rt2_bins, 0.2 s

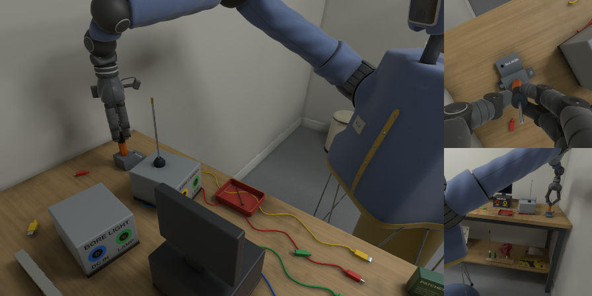R 919 -90 122, -2 5 -100, -32 94 6, 8, tips 0 -18 175, 15 12 177, -15 14 178. Base. Camera 715 666 552, -13 -83 -55, -99 13 3

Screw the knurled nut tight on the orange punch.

0 127 128 128 128 129 72 255 128 128 128 128 128 128 128 127 127 128 128 128
